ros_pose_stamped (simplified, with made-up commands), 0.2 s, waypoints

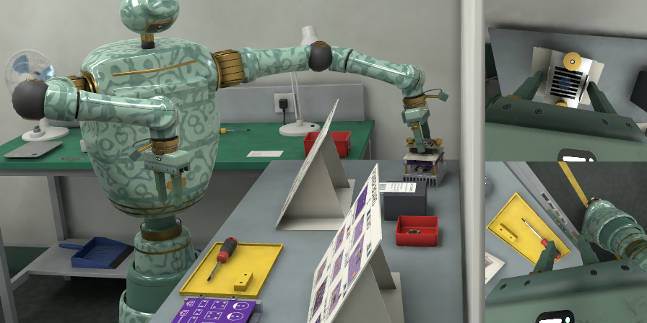R 421 -140 174, -1 -1 -100, -95 -32 1, 42. L 369 740 113, 16 12 -98, 56 -83 -1, 86. Base. Camera 1974 -815 754, -83 47 -29, 51 85 -8
right_pose: {position: {x: 0.4206, y: -0.1404, z: 0.1740}, orientation: {x: 0.814, y: -0.581, z: 0.000, w: 0.006}}
right_gripper: {position: 0.0422}
left_pose: {position: {x: 0.3691, y: 0.7402, z: 0.1131}, orientation: {x: -0.951, y: -0.292, z: -0.093, w: 0.032}}
left_gripper: {position: 0.0858}
base: {forward: 0.0000, left: 0.0000, turn_left: 0.000}

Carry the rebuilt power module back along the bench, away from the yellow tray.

right_pose: {position: {x: 0.4206, y: -0.1406, z: 0.1744}, orientation: {x: 0.814, y: -0.581, z: 0.000, w: 0.005}}
left_pose: {position: {x: 0.3686, y: 0.7400, z: 0.1131}, orientation: {x: -0.951, y: -0.292, z: -0.092, w: 0.033}}
